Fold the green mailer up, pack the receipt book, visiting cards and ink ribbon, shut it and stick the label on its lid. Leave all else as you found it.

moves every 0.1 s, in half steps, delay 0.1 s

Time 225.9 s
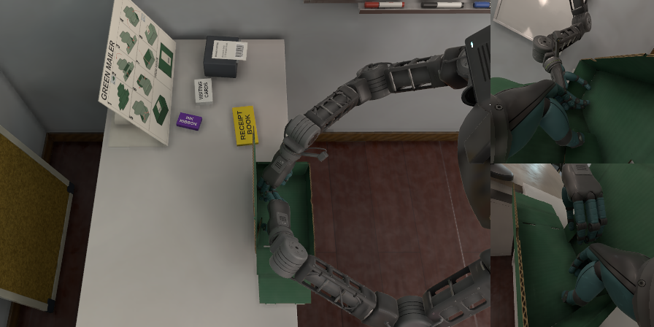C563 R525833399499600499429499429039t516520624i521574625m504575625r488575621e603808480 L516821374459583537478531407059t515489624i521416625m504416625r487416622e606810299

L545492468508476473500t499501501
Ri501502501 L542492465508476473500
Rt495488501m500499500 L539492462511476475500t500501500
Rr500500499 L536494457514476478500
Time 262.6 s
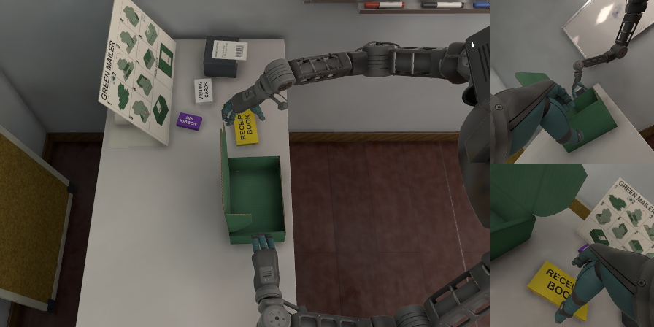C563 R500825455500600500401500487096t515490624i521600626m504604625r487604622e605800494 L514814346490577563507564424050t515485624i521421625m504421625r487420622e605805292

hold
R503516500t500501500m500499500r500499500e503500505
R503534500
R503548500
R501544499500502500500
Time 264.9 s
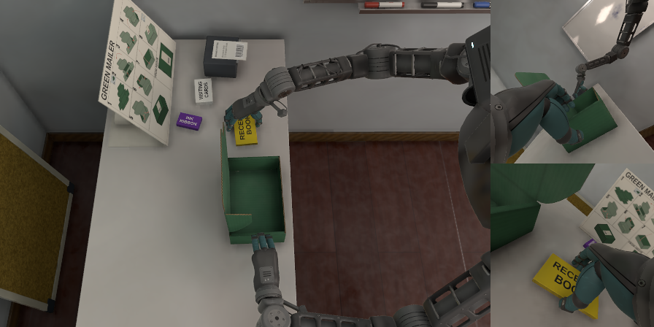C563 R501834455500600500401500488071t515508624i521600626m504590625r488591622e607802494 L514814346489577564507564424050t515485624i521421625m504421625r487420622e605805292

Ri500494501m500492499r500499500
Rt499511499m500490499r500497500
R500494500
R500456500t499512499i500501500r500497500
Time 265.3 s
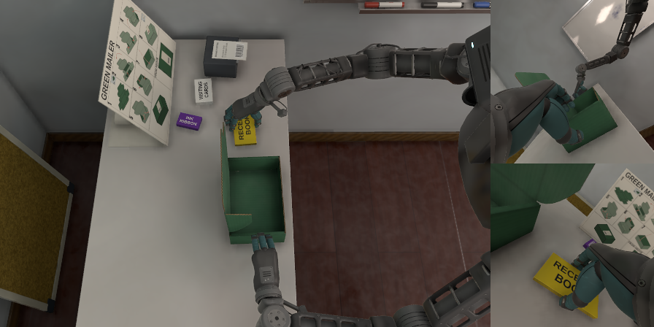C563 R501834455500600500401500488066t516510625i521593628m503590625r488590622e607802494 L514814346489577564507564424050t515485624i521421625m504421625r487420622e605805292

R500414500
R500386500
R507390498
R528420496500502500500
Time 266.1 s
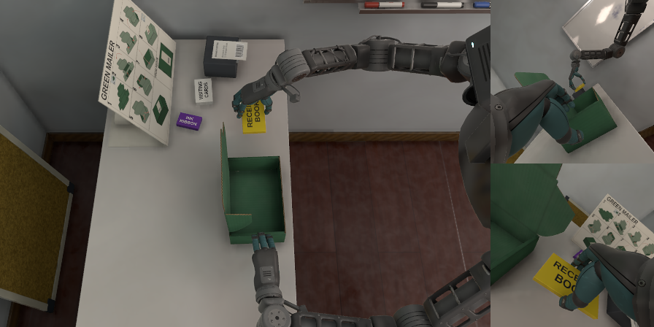C563 R509809449500600500400500491067t516510625i521594628m503590625r487590622e604797496 L514814346490576564507564424050t515485624i521421625m504421625r487420622e605805292

R501498385500504500500t498512499i500499500m501492499
R498500385
R499500387500502500500e464496433
R499500387500504500500e465494431
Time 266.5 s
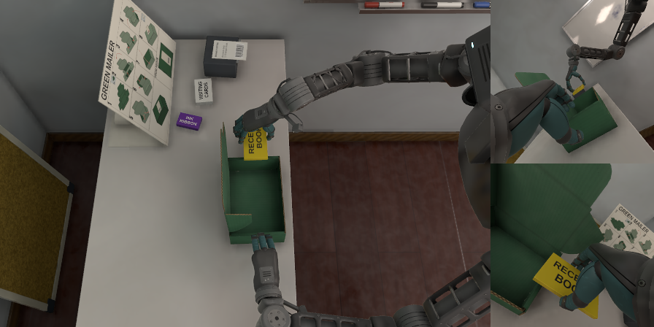C563 R509808426500600500400500493066t515510625i521593628m504590625r487590622e597798484 L514814346490577563507564424050t515485624i521421625m504421625r487420622e605805292

R498500388
R496504387499502501500
R495506391499502501500
R493520405
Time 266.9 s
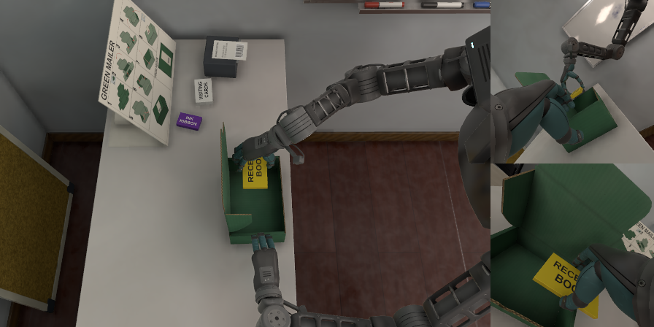C563 R509809403500600500400500495066t515510625i521593628m504590625r487590622e590797469 L514814346490577563507564424050t515485624i521421625m504421625r487420622e605805292

R493530424
R495552455
R499568477
R500580494
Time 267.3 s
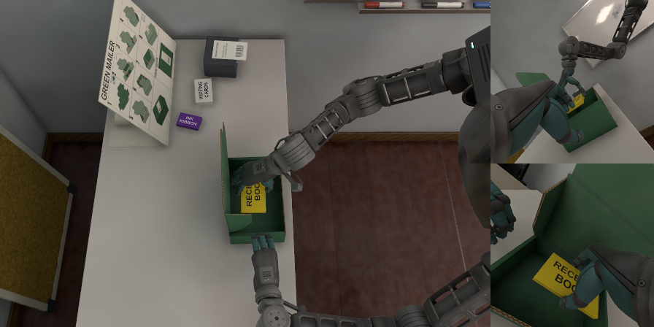C563 R507817390500600500400500496066t515510625i521593628m504590625r487590622e588797457 L514814345489577563507564424050t515485624i521421625m504421625r487420622e605805292

R500576497t497512499m501491499e516522503
R500562500
R500544500
R501524501
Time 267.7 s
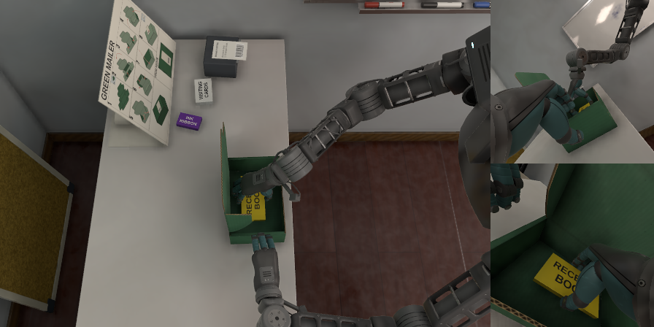C563 R508831389500600500400500496066t514510625i521593628m504590625r487590622e591802457 L514814345489577563507564424050t515485624i521421625m504421625r487420622e605805292

hold
R499498501
hold
hold
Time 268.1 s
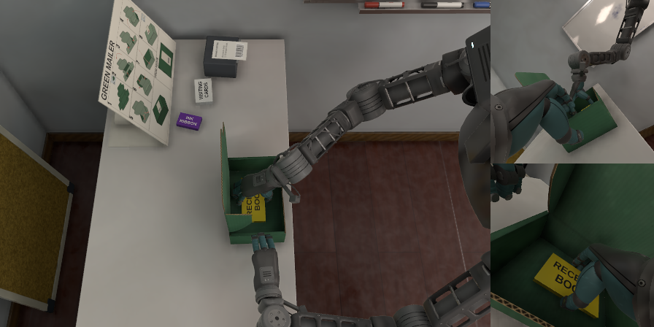C563 R508833389500600500400500496066t514510625i521593628m504590625r487590622e592803457 L514814346490577564507564424050t515485624i521421625m504421625r487420622e605805292

hold
Rt499509499m501493499r500498500
R500500500t500503500m500498500r500499500
Rt500499500i500501500m500501500r500501500
Rt500497500i500503499m500503500r500503500
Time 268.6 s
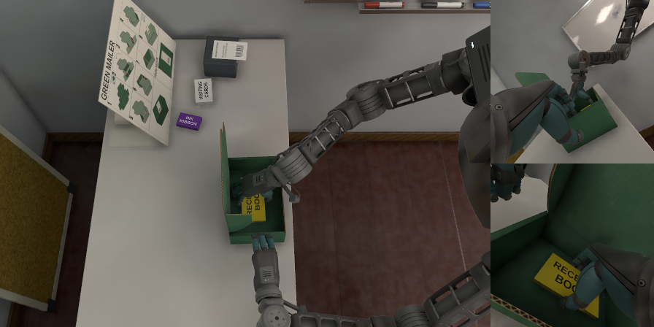C563 R507832389500600500400500496067t514509624i521593628m504591625r487591621e592803457 L514814346490577564507564424050t515485624i521421625m504421625r487420622e605805292

Rt500495500i500504499m500505500r500505500
Rt500487500i500507498m500507500r500507500
Rt501489500m500505500
Ri500502500m500502500
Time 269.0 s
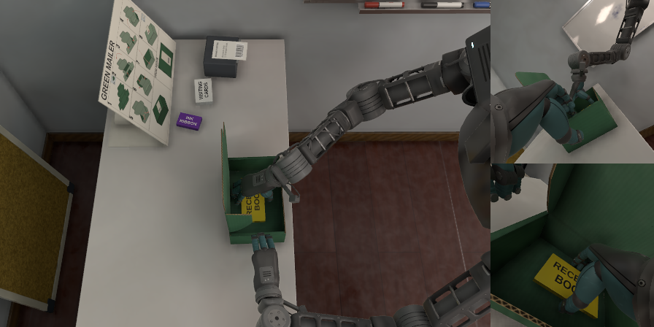C563 R507832389500600500400500496083t514499625i521599626m504597625r487597622e592803457 L514814346489577564507564424050t515485624i521421625m504421625r487420622e605805292

Ri500497500
hold
R500498500
R500482500i500501499
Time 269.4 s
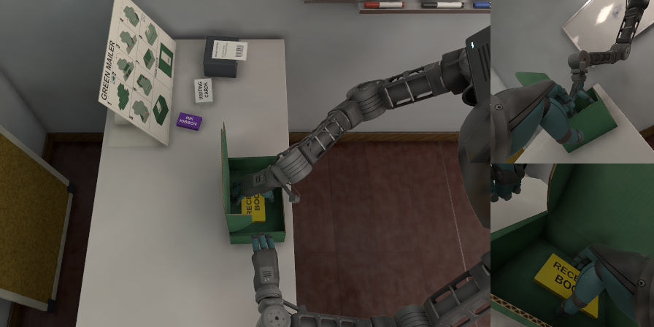C563 R507832389500600500400500496087t515496624i521597626m504598625r487599622e592803457 L514814346489577564507564424050t515485624i521421625m504421625r487420622e605805292

R500460500
R500426500
R503402503
R513404509
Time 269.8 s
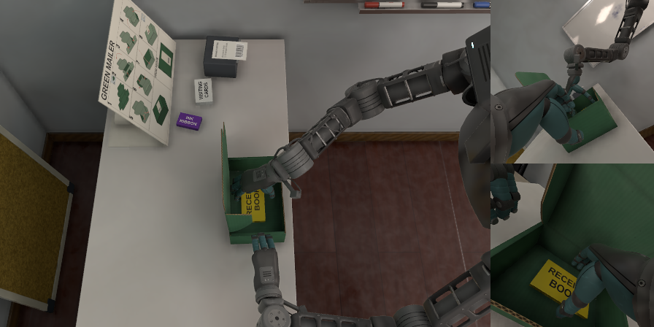C563 R508822389500600500400500496087t515496624i521598625m504598625r487599622e591801457 L514814346490577564507564424050t515485624i521421625m504421625r487420622e605805292

R524426524
R523458558e503494548
R514476590e514502571
R502492609e522506581
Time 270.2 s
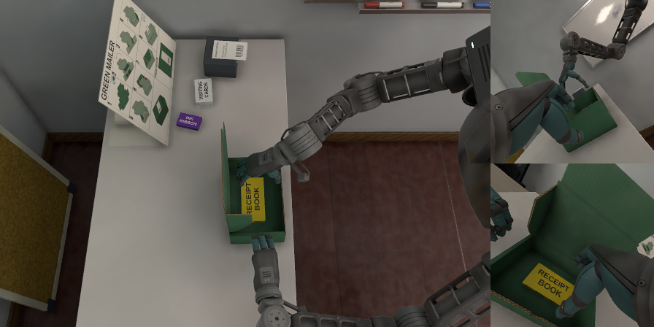C563 R511809397500600500400500496087t515496624i521598625m504598625r487599622e589797461 L514814345489577563507564424050t515485624i521421625m504421625r487420622e605805292

R498498611501498499500
R496502609
R495500608500498500500
R495502611
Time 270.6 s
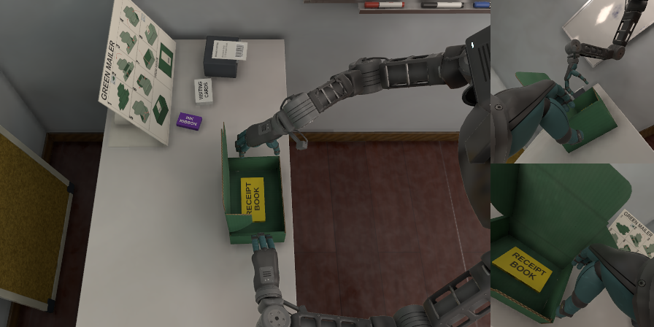C563 R511808419500600500400500495087t515496624i521598625m504598625r487599622e594798477 L514814345489577563507564424050t515485624i521421625m504421625r487420622e605805292

R495500611499498499500
R495500611
R493500609500498500500
R492500608
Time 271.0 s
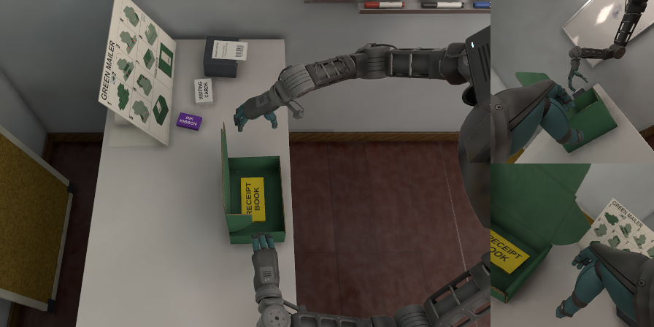C563 R510808441500600499400500494087t515496624i521598625m504598625r487599622e601798490 L514814346489577564507564424050t515485624i521421625m504421625r487420622e605805292

R489500605
R476500599
R460502590500498500500
R439502580
